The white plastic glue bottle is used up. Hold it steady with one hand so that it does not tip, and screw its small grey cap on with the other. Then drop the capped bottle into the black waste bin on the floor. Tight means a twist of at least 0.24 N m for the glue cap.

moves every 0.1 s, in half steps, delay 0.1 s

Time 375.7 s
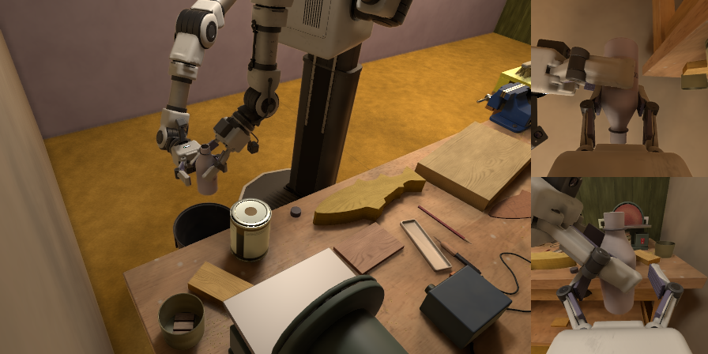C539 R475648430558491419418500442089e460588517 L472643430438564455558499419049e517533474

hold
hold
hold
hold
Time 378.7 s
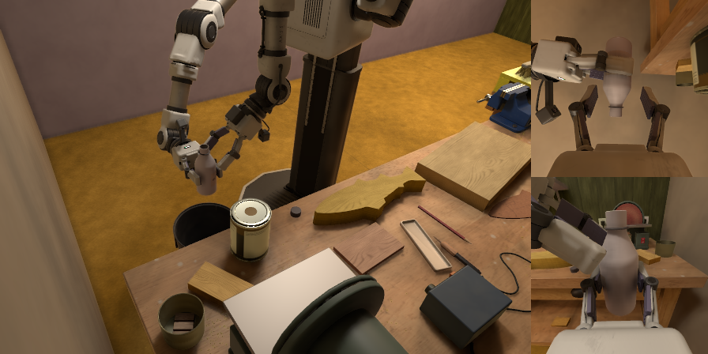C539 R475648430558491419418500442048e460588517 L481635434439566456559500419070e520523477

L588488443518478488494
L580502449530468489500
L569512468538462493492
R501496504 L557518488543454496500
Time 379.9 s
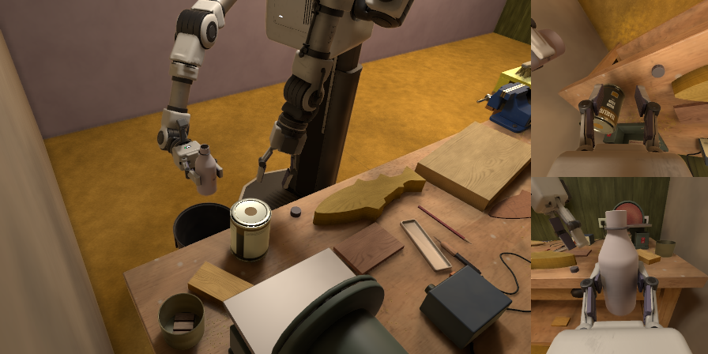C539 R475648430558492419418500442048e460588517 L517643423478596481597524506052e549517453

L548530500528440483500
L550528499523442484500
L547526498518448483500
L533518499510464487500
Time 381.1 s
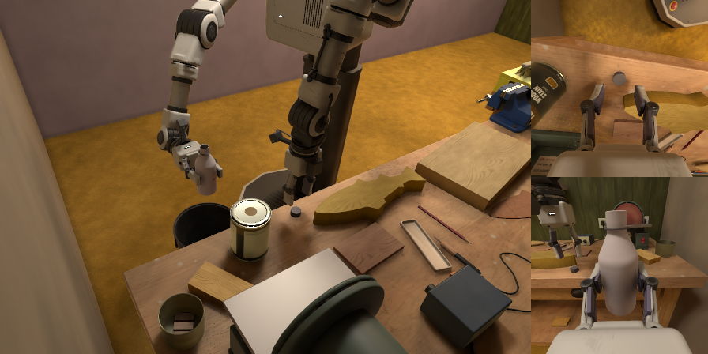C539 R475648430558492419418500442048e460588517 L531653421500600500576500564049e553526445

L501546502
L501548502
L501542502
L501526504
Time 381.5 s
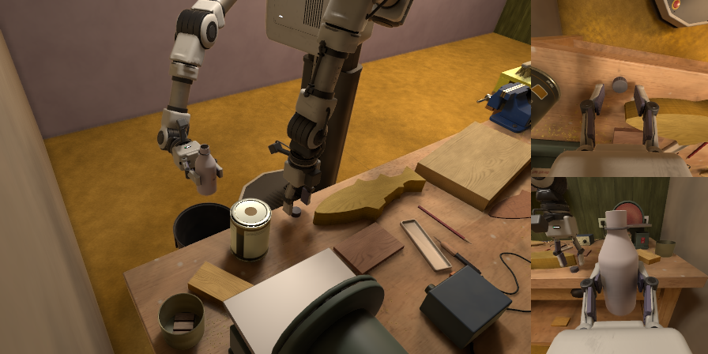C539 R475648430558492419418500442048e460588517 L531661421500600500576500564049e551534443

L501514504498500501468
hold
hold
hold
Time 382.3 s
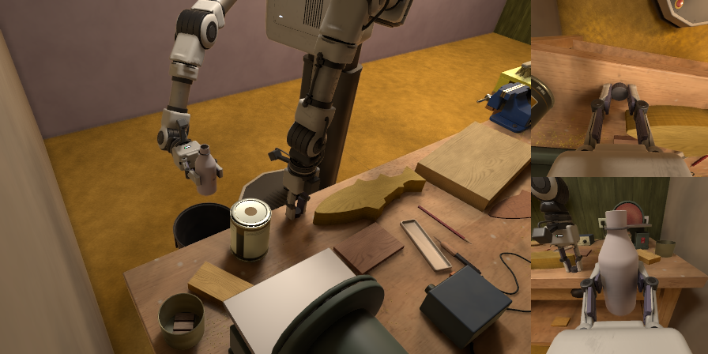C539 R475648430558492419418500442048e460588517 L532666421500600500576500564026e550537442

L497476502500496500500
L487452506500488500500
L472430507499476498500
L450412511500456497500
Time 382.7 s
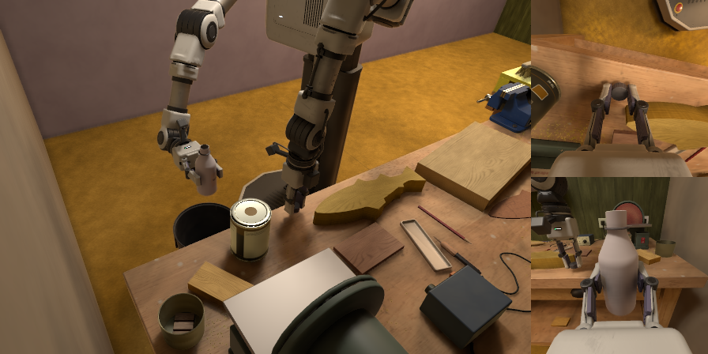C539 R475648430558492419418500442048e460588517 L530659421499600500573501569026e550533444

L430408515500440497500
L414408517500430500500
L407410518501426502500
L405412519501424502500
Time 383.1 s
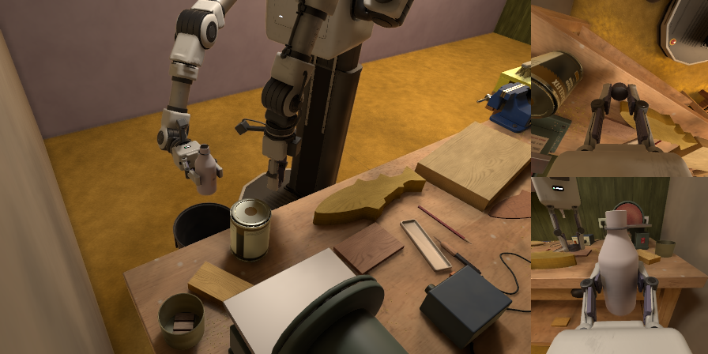C539 R475648430558491419418500442048e460588518 L517643423501600499544500590026e543521455

L407412521500424503500
L403416523500426503500
L402426525501430502500
L401450523501438502500
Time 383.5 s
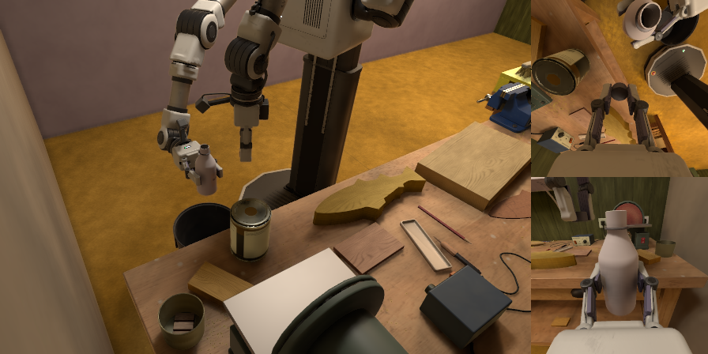C539 R475648430558491419418500442048e460588517 L496624427501600499487501599026e533514469

L402476522501450502500
L417498520501464502500
L436510516500474503500
L462512510500484503500
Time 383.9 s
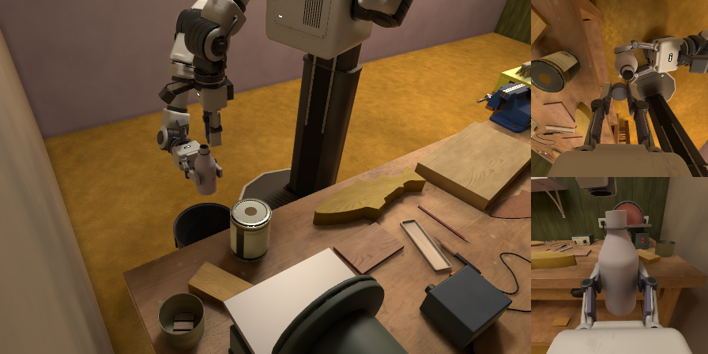C539 R475648430558491419418500442048e460588517 L478620431501600500456500590026e524518476

L484508505500490503500
L497504502
hold
hold
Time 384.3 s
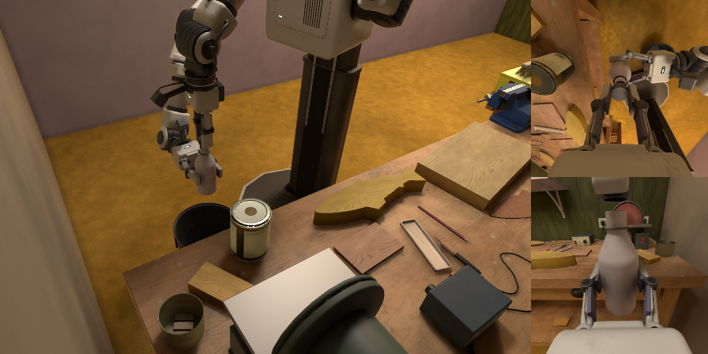C539 R475648430558491419418500442048e460588517 L474621432500600500450500587026e521521477

hold
L501504504
L499510506
L499510506
L500508503
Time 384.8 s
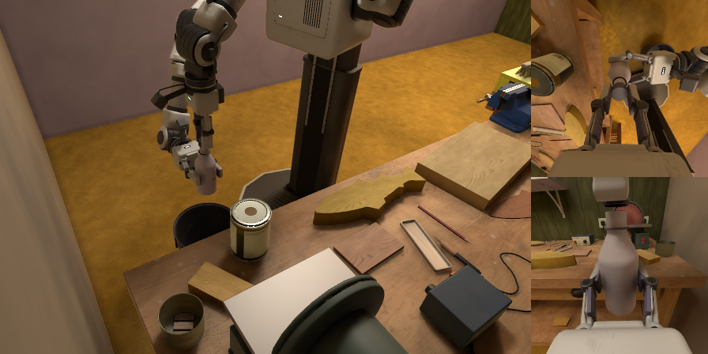C539 R475648430558491419418500442048e460588517 L474623432500600500450500587026e521522477

L501508502
L502510503
hold
hold
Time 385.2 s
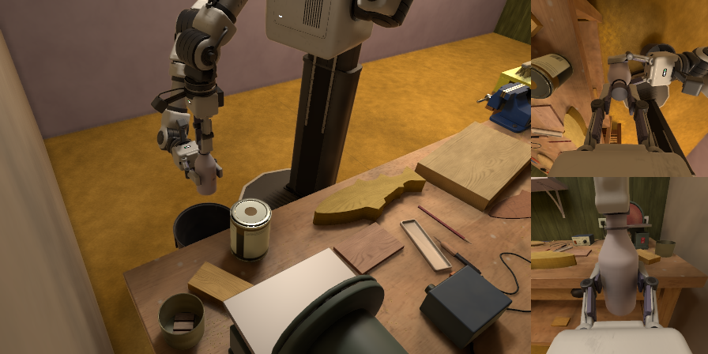C539 R475648430558491419418500442048e460588517 L474625432500600500450500587026e520523476

hold
L501502502
L501506502500506500500
L501506502500528500500
L501502502500554500500
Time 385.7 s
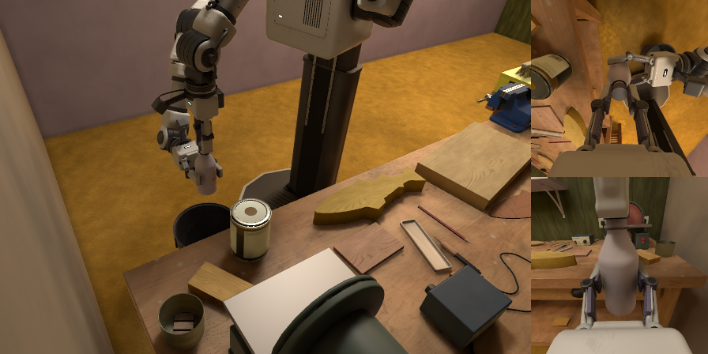C539 R475648430558491419418500442048e460588517 L474626432500600500451500587026e520524476

L502498503500582500500
L502498503500602500500
L502498503500612500500
L501500502502614499500
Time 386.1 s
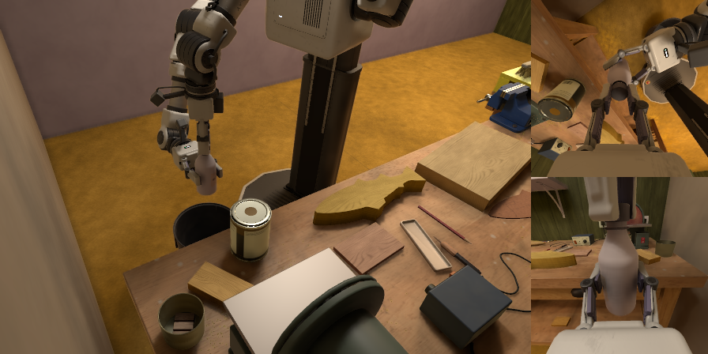C539 R475648430558492419418500442048e460588517 L474626432500600499501501600026e520524476

L501500502502614499500
L500500503503614500500
L502500503501614502500
L502498503500612500500
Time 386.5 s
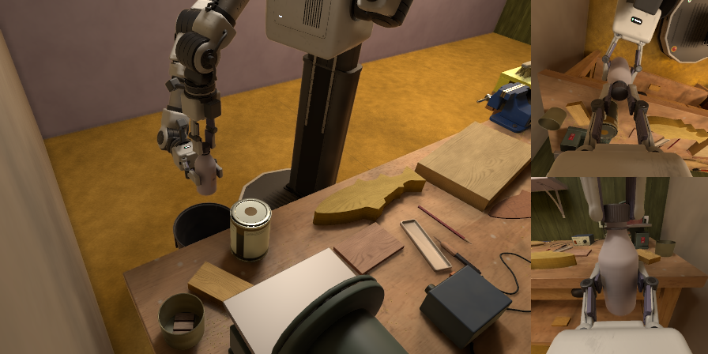C539 R475648430558492419418500442048e460588517 L474626432500600500573500568026e520524476

L502498503500614500500
L501498504500614500500
L501500504502614499500
L501500502502614499500
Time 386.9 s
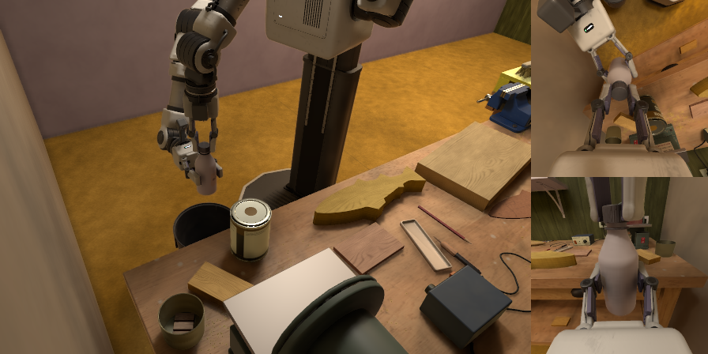C539 R475648430558492419418500442048e460588517 L474626432500600499600500495026e520524476

L501500502503616500500
L502498503501614502500
L502498503500612500500
L501498504500614500500
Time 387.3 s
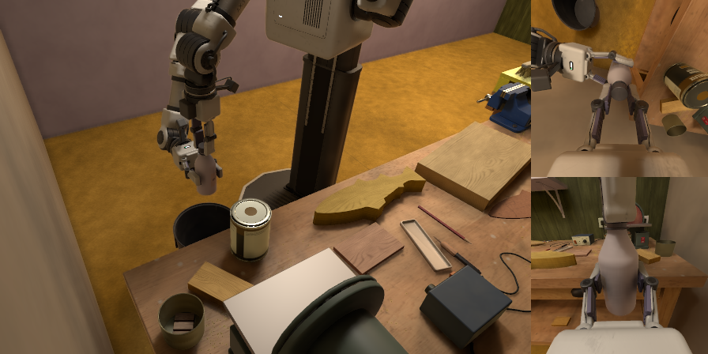C539 R475648430558492419418500442048e460588517 L474627432500600500566500425026e520524476

L501500504502614499500
L502500503503614500500
L502500503501614502500
L502498503501614502500
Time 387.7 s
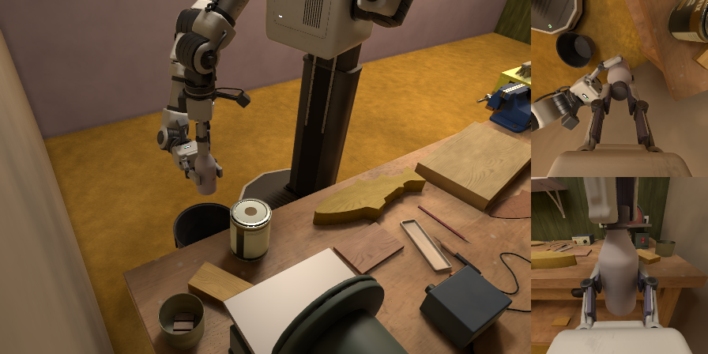C539 R475648430558492419418500442048e460588517 L474627432500600500502500400026e520525476

L502498503500614500500
L501498502502610499500
L501500502502588499500
L502500503500560500500
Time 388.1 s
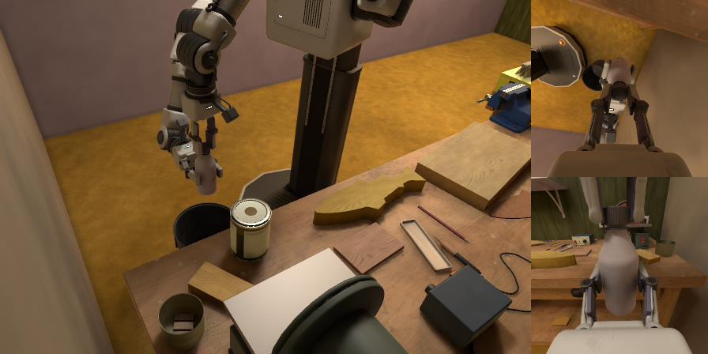C539 R475648430558492419418500442048e460588517 L474627432500600500430500429026e520524476

L502498503501532502500
hold
hold
hold
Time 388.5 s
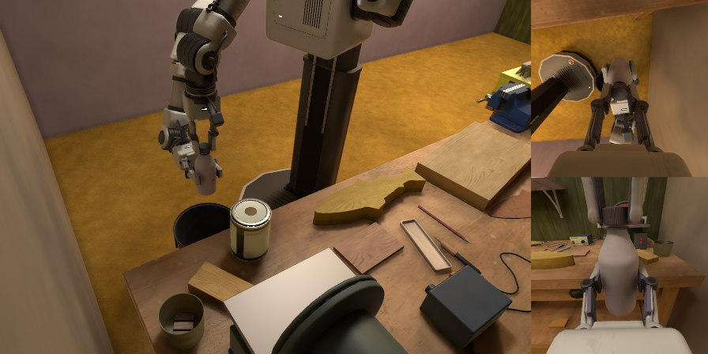C539 R475648430556491418417500444048e460588517 L474627432499600500409500458026e520524476

R502502503 L501504504
R502514503e497532505 L501516504e496528495
R502530503e498548504 L501532504e498544497
R502546503e498562504 L502548503e498558494
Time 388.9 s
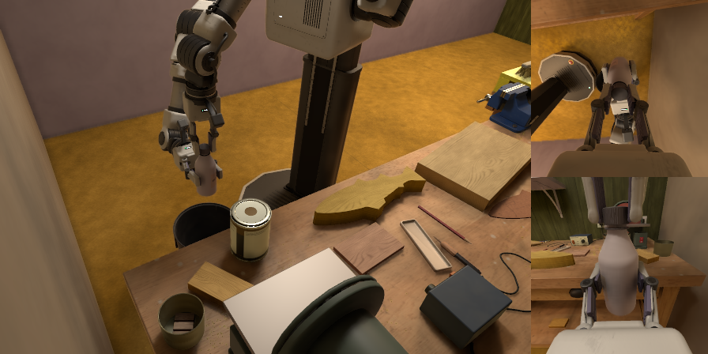C539 R475650430556491418417500444048e460589517 L474628432499600500409500458026e520526475

R501552502e498570507 L501554502e497562492
R502550503e498568507 L501552502e497560492
R502542503e499560506 L502544503e496556495
R502532503e498548501 L502534503e499548498
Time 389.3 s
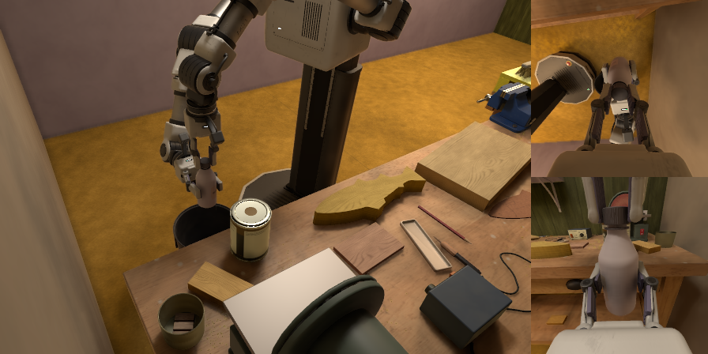C539 R475659430556491418417500444048e460600518 L474638432499600500409500458026e520536475

R502518503e497532500 L502520503e500536500
hold
R502496503
hold
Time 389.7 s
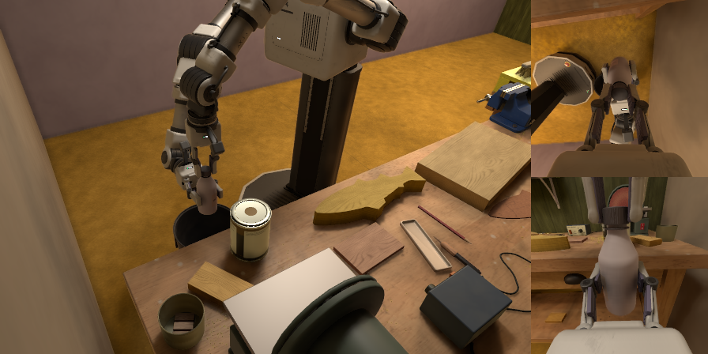C539 R475666430556491418417500444048e460605517 L474644432499600500409500458026e520542476

hold
hold
L502498503499504498522
L502498503
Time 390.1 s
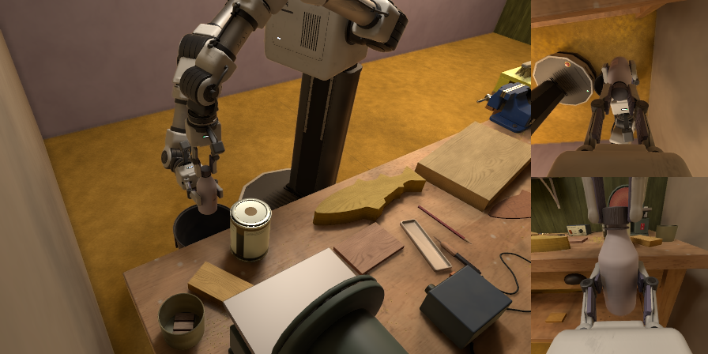C539 R475665430556491418417500444048e460605517 L474644432500600500409500458026e520542475

hold
L500498503
R501500504
R502506506 L501490502
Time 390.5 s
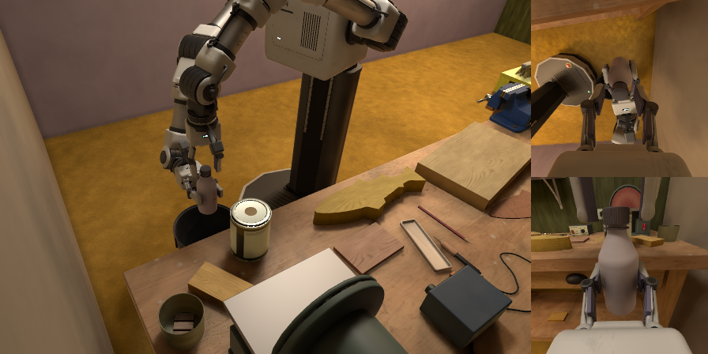C539 R475665430558491419418500442048e460605517 L474644432500600500409500459048e520542476

R500516513 L501478502500500500508
R497540525502502499500 L505458503
R492566542504506499500 L511444504500500500504
R488590558508512501500 L521438504
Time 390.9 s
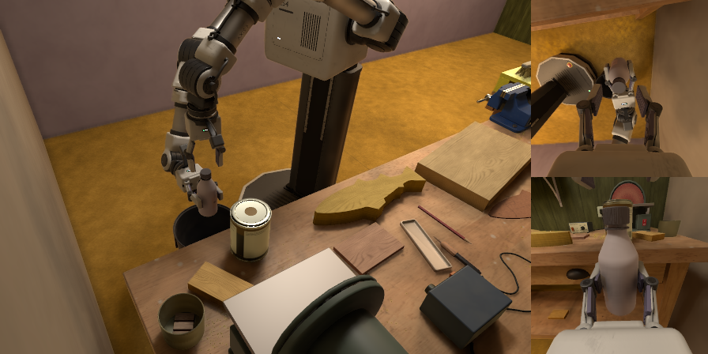C539 R475671433557492418418501443048e459609519 L474638432500600500409500460059e521539477

R483604572514516502500 L527442504
R484612579517518502500 L524458504
R482612583520520502500 L515474503
R483612585520522502500
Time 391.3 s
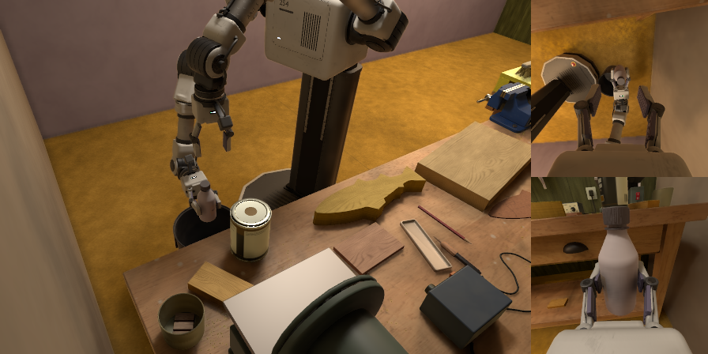C539 R471693447547500412412505453048e457619524 L479628433500600500409500459060e525531480

R482612586521522501500
R483610588521522501500
R484608589521522504500 L502498503
R485608591521524504500
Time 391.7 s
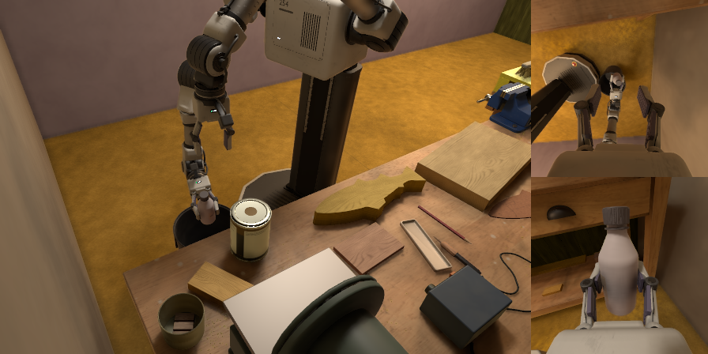C539 R467716465533514407406510468048e455630531 L479628432500600500409500460060e525530480

R484608592521524504500
R484608592524524504500
R484608595524524504500
R485604594524524504500
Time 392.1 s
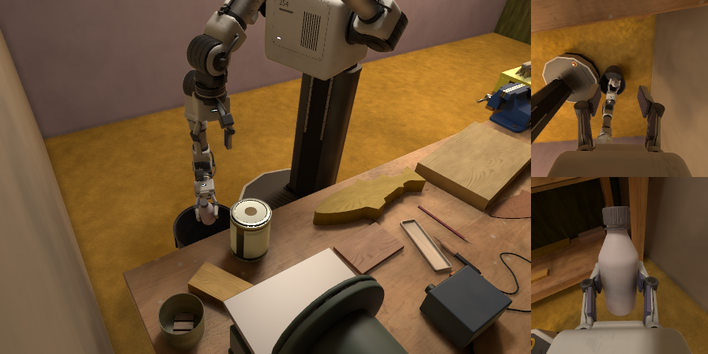C539 R464739484517528406402511485048e456643542 L479628433500600500409500460060e525530480

R485604596525524506500
R486602598525526506500
R486600601525526506500
R487598602528526506500
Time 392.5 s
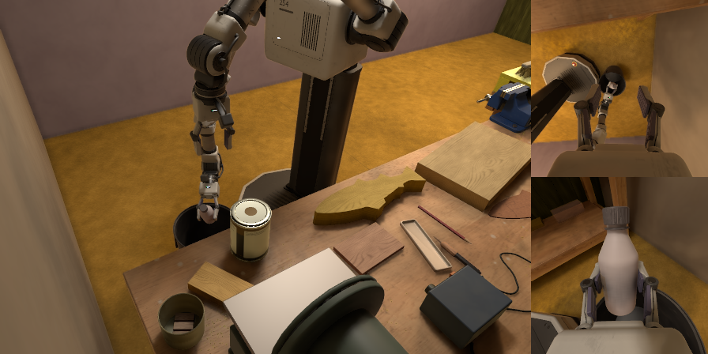C539 R461758501503542409400509501048e460656554 L479628433500600500409500460060e525530480

R485596604528526506500
R487586600528526506500
R491572592525522506500
R496546562518516503500
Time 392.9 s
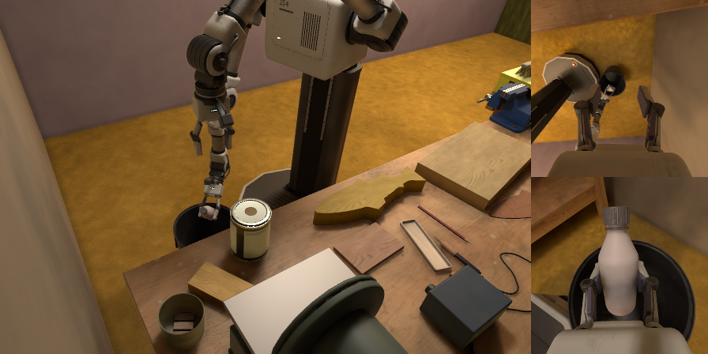C539 R458779524484559421402503522048e470668570 L479628433500600500409500460060e525530480

R497524535511510501539
R499508511
hold
hold
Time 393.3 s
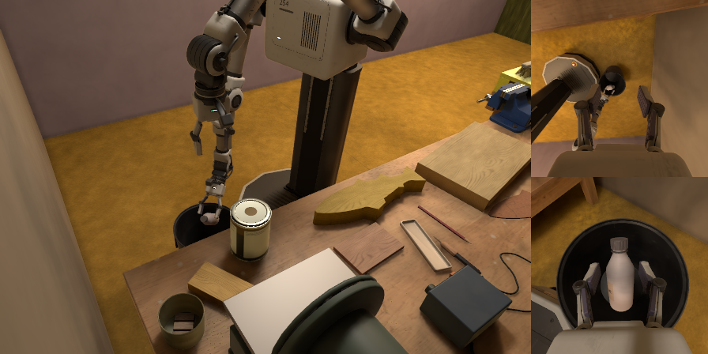C539 R457784531479564426404500528075e475671577 L479628433500600500409500460060e525530480

hold
hold
R501496502500500500503
R502494503
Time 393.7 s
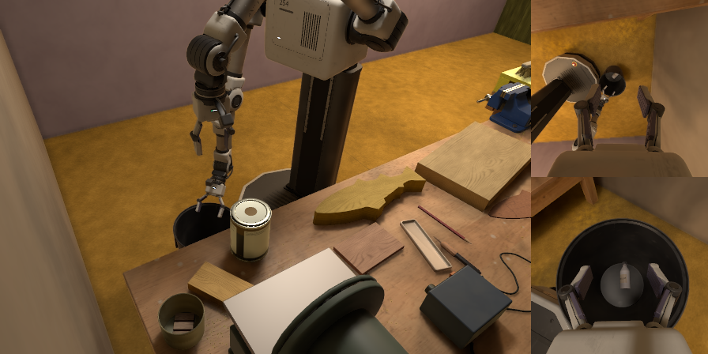C539 R457784531479564426404500528087e475671577 L479628433500600500409500460060e525530480

R502488506500500500504
R504472515
R506454523
R509438531
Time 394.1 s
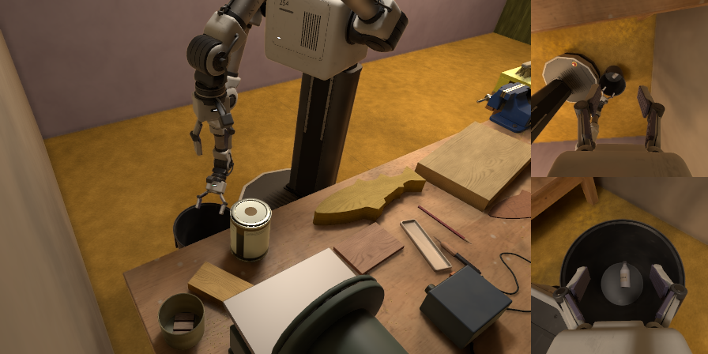C539 R458782532479564427404500528094e470668572 L479628433500600500409500460060e525530480

R511434533
R507446525498500501500
R504466515
R503484508
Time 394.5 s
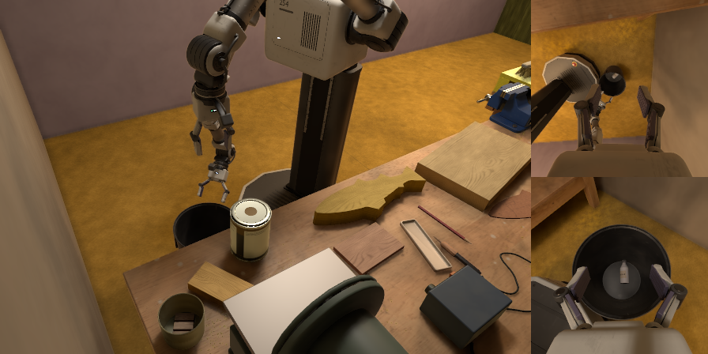C539 R459769538478565427404500528094e459659561 L479628433500600500409500460060e525530480

hold
hold
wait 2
L503498500
R500500497 L504500499
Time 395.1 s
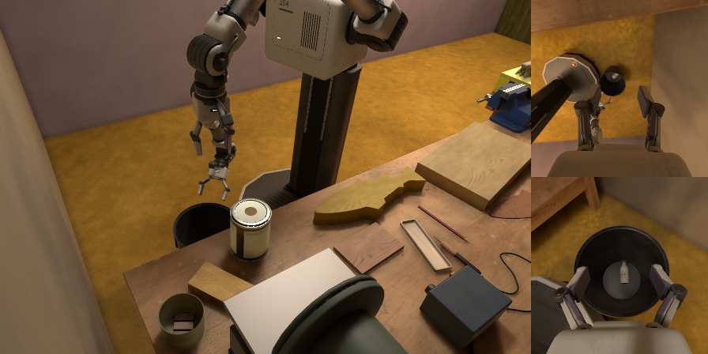C539 R459768539479564426404500528094e458658561 L479628433500600500409500460060e525530480

hold
hold
hold
hold
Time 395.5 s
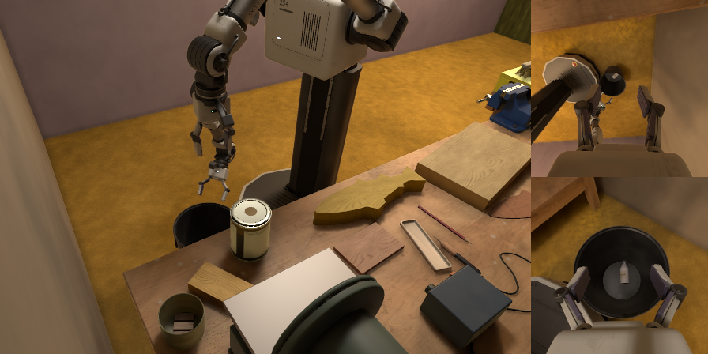C539 R459768539479564426404500528094e458659561 L479628432500600500409500460060e525530480

hold
hold
hold
hold
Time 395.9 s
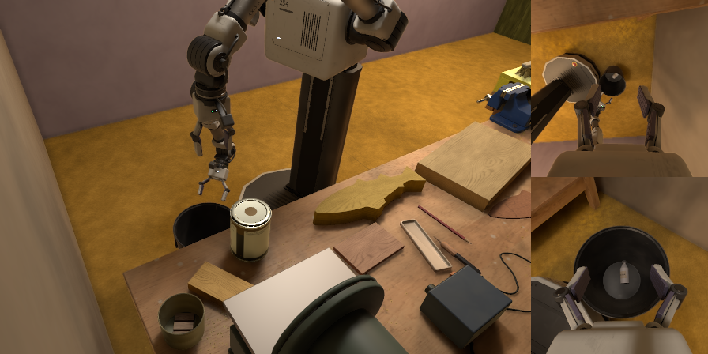C539 R459768539479564426404500528094e458659561 L479628432500600500409500460060e525530480

hold
hold
hold
hold
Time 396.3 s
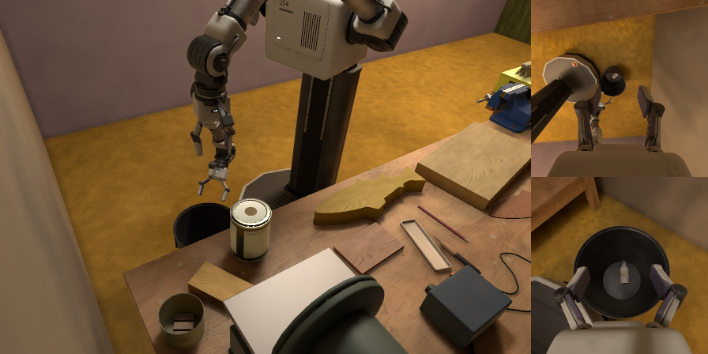C539 R459768539479564426404500528094e458658561 L479628432500600500409500460060e525530480

done
